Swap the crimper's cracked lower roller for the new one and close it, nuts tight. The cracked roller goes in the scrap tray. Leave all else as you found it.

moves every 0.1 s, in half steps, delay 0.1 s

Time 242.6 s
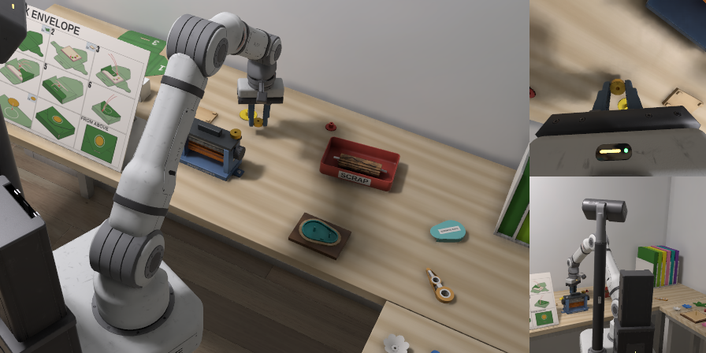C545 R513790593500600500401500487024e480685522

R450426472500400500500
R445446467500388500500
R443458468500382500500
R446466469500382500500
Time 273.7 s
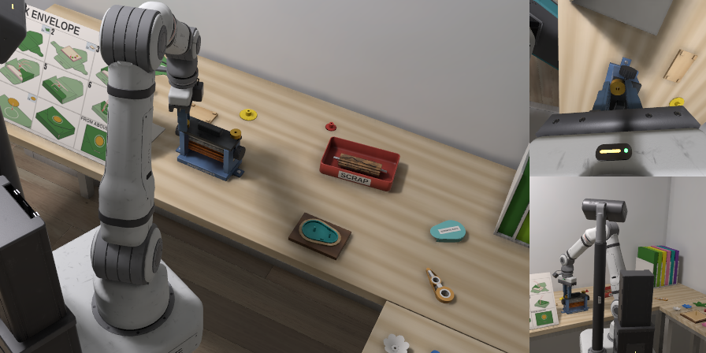C545 R469774568501600500512500599024e455663493

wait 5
R502498500500500500511
hold
hold
hold
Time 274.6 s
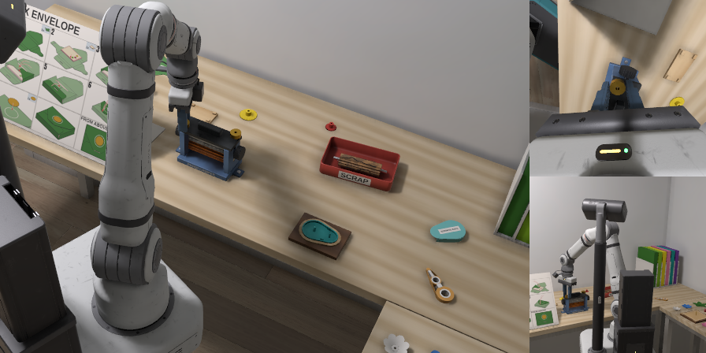C545 R469774568501600500512500599032e456663493

R498500500500476500500
R500500500500434500500
R500500498500402500500
R500500498500390500500
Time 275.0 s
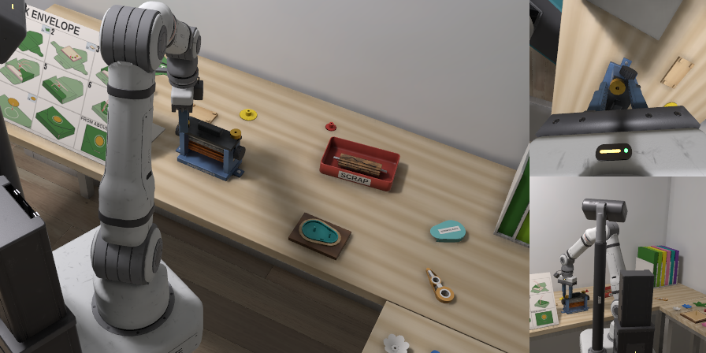C545 R469774568501600500491500600035e456663493

R500498500500388500500
R500498500500388500500
R500500500500388500500
R500500500500388500500
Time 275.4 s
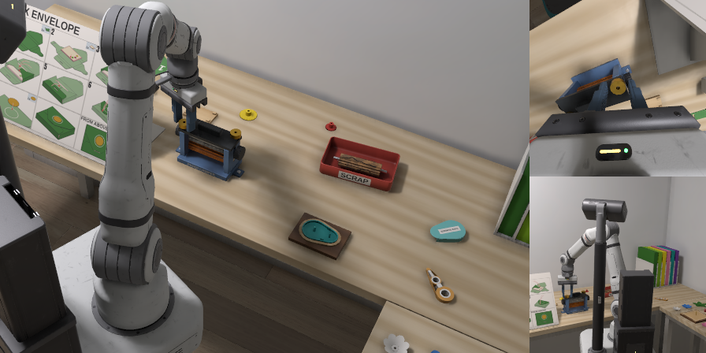C545 R469774568500600500423500564035e456663492

R500500500500388500500
R500500500500388500500
R500500500500388500500
R500500500500388500500
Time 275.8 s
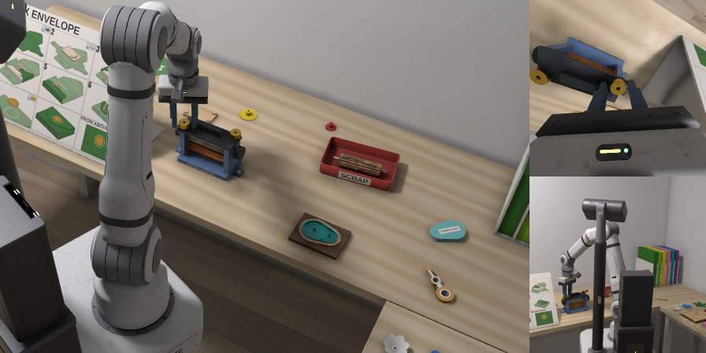C545 R469774568500600500401500489035e456663492

R500500500500388500500
R500500500500388500500
R500498500500388500500
R500498500500388500500
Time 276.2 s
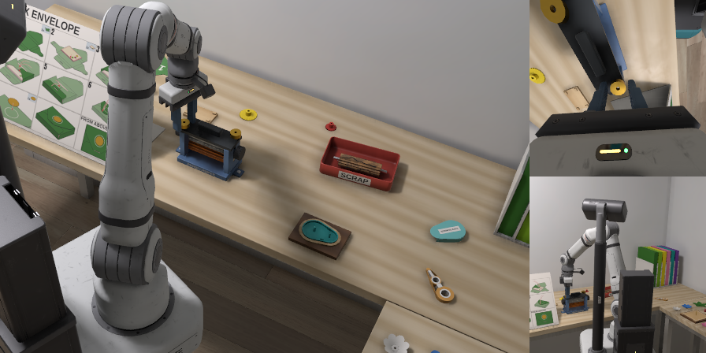C545 R469774568500600500439500421035e456663493

R500500500502388500500
R500500500502388500500
R500500498500388500500
R500500500500388498500
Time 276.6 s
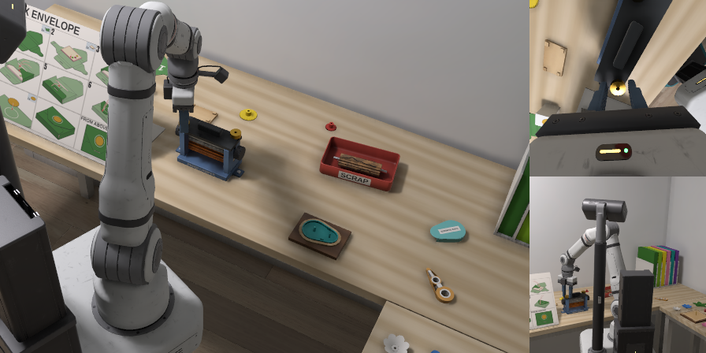C545 R469774568500600500514500401035e456663493

R500500500500388500500
R500500500500388500500
R500500500500412500500
R500500500500456500500
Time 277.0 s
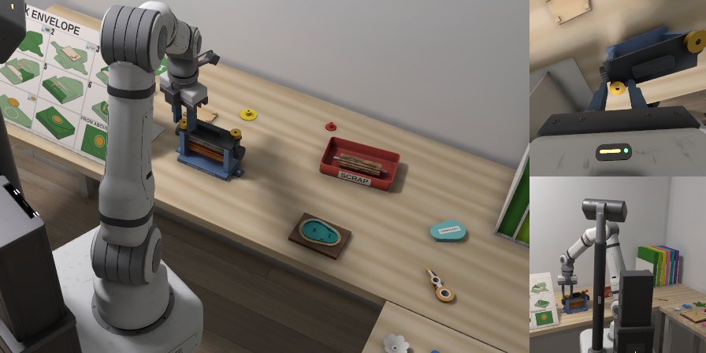C545 R469774568500600500581500441035e456663493

R500498500500488500500
hold
hold
R500500500500500500478
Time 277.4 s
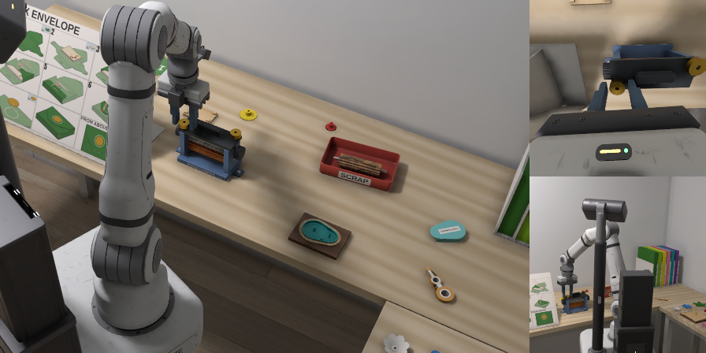C545 R469774568501600500591499458035e456663493

hold
hold
hold
hold
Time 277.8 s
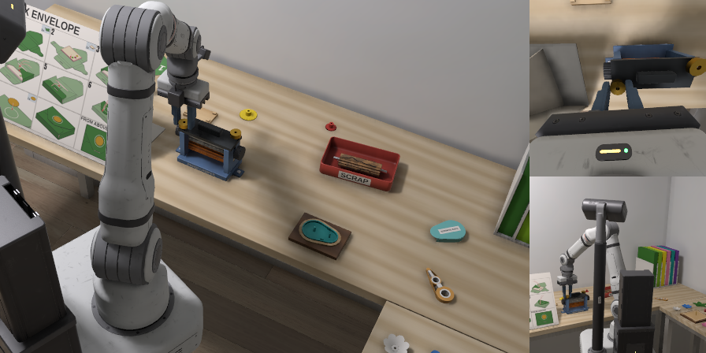C545 R469774568500600500591500458026e456663493

hold
R500500498500526500500
R502500498500568500500
R500500498500602500500
R500500498500614500500
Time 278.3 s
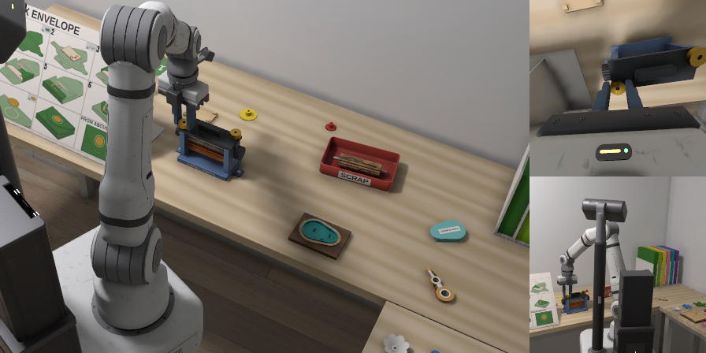C545 R469774568500600500580500440026e456663493

R500500498500616500500
R500500498500614500500
R500500500500614500500
R500500500500616500500
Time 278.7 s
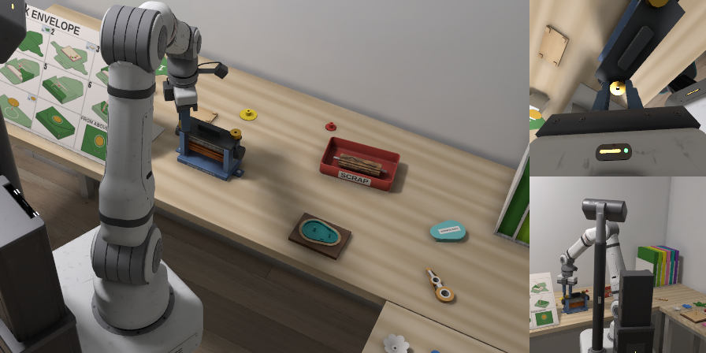C545 R469774568500600500511500401026e456663493

R500500500500616500500
R500500500500616500500
R500500500500616500500
R500500500500614500500
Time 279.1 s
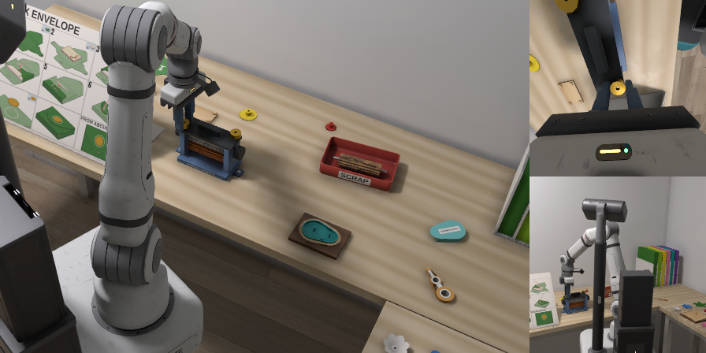C545 R469774568500600500435500424026e456663493

R500500500500614500500
R500500500500616500500
R500500500500616500500
R500500500500614500500
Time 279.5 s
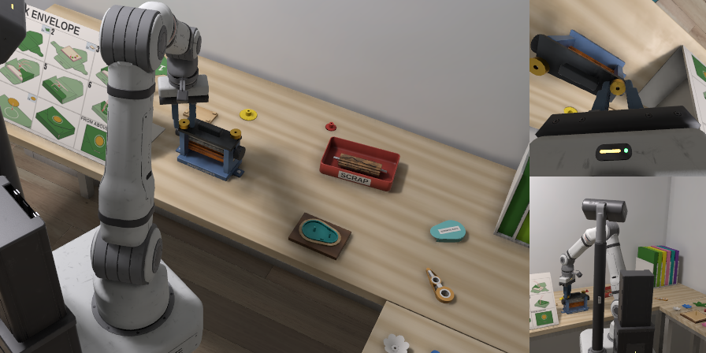C545 R469774568500600500400500496026e456663493

R502500500500614500500
R502500500500616500500
R502500500500592500500
R502500500500548500500
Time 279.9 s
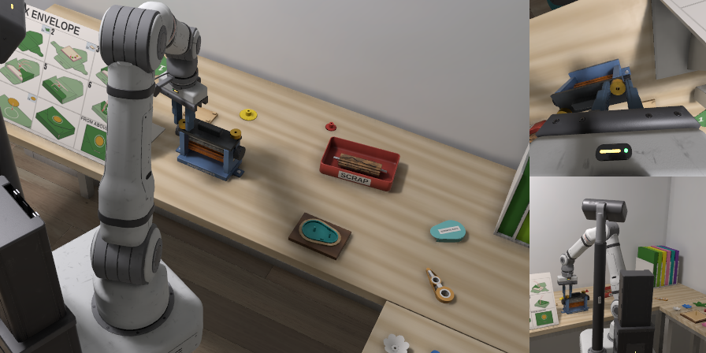C545 R468774568500600500429500570026e456663492

hold
hold
R502500500500528500500
R502500500500552500500
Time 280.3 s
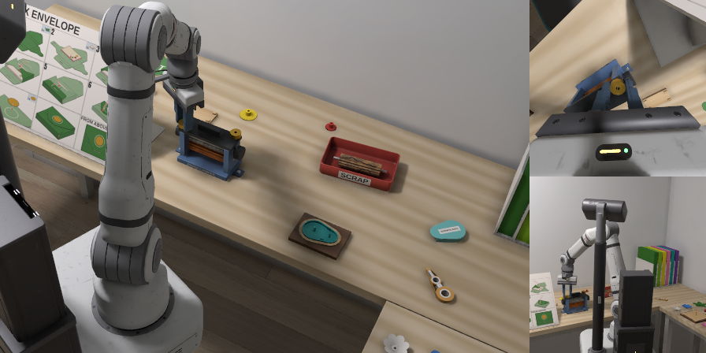C545 R469774568500600500445500583026e455663492

R500500500500542500500
R500500498
hold
hold
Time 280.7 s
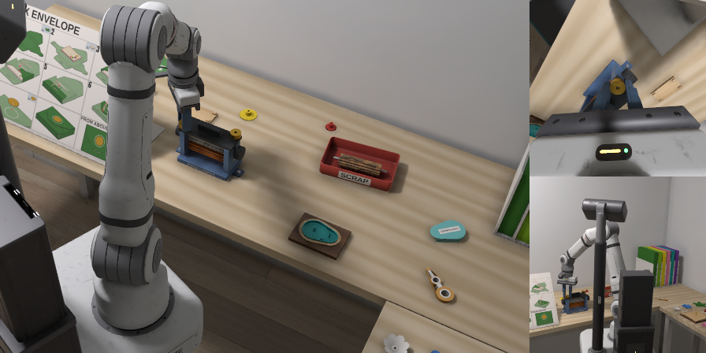C545 R469774568500600500467500594025e456663493

R500500498500546500500
R500500498500584500500
R500500500500566500500
R500500500500528500500
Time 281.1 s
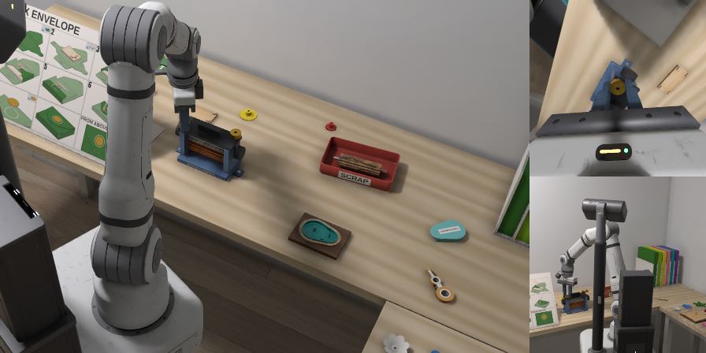C545 R469774568501600500495500600024e455663492

hold
hold
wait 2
R500502500
hold
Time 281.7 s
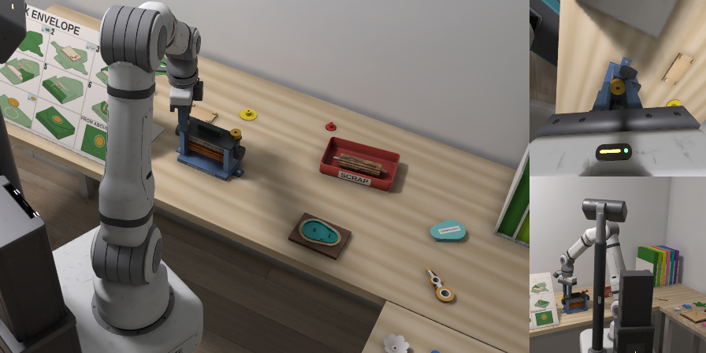C545 R469774568501600500506500600024e455663493

hold
R500502500500504500511
hold
hold
hold
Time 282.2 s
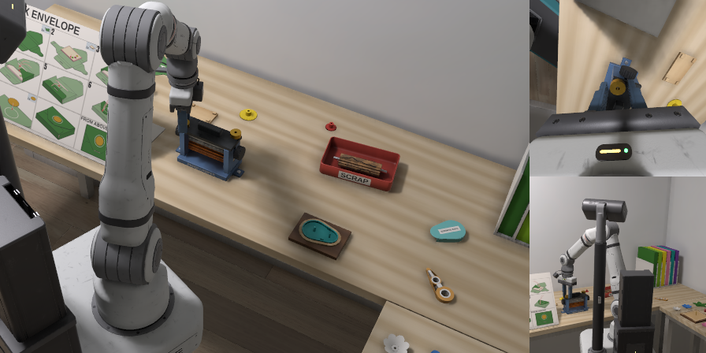C545 R469774568501600500507500600035e455663493

R500488500
R500470500
R511452492503504504500
R527444483508510509500
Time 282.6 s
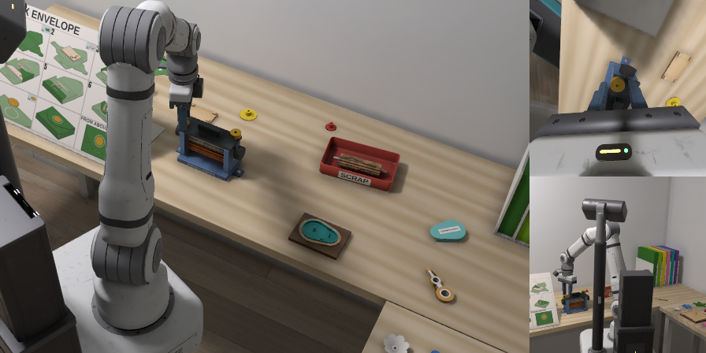C545 R469771568501600500508500600035e455662491

R547444469516522521500
R566450458525538536500
R577458452529550550500
R583464451529556558500
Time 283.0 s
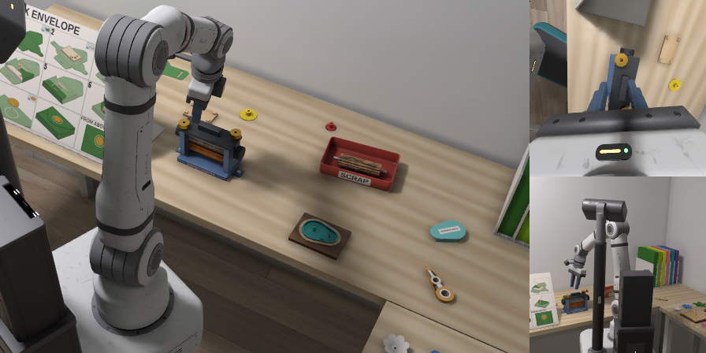C545 R479760561483597515529490595035e457659479

R583468451525554560500
R584470448520546557500
R579476451514534546500
R566484460507518527500
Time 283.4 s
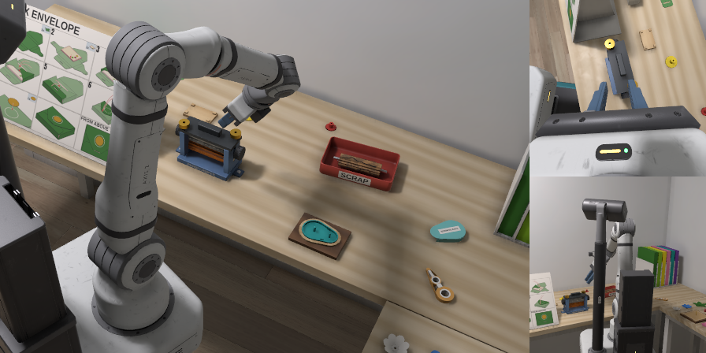C545 R496753550456579542564495577035e463659472

R544490472502508512500
R518496489499502504500
R504500497
hold
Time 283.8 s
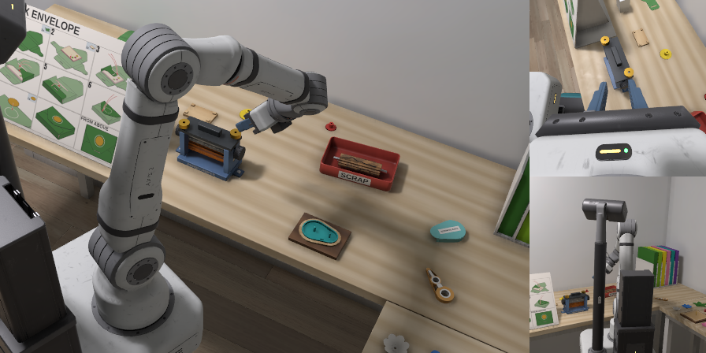C545 R504751546451574546568500573035e469660472

hold
hold
hold
hold
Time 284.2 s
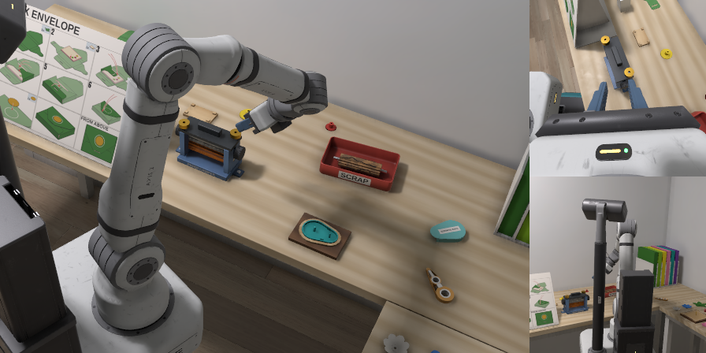C545 R504752546451574545568500573035e469660472

hold
hold
hold
hold
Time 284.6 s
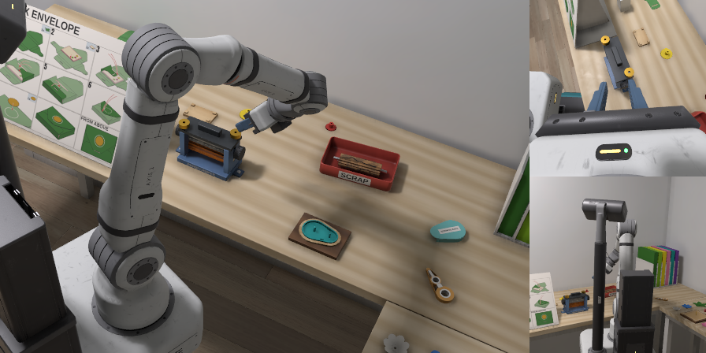C545 R504752546451574545568500573035e469660472

done
